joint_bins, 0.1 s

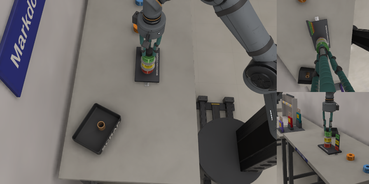R joints -7 42 45 94 -13 47 11, 550 -209 978, -1 0 -100, -84 -54 0, 34. Torso joints 875. Camera 580 432 1902, 1 -44 -90, -100 -5 2

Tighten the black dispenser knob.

124 133 129 125 128 130 168 56 128
